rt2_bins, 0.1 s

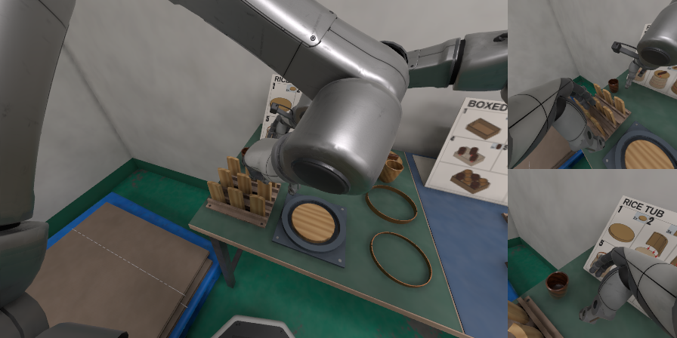R 668 2 119, -3 34 -94, 100 5 -1, 75, tips 11 5 134, 25 96 136, 7 96 135, -11 43 71. L 408 -10 214, 27 -19 -94, -59 -80 -1, 67, tips 12 -9 134, 26 -92 136, 7 -92 136, -11 -44 71. Base. Head 6 43. Camera 137 8 495, 72 8 -69, 11 -99 0

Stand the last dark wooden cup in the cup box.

0 129 138 127 129 128 143 71 128 128 128 128 128 128 128 128 128 128 128 128 128 128 128 128 128 128 90 128 128 128 128 128 128 128 128 128 128 128 128 128 128 128 128 128
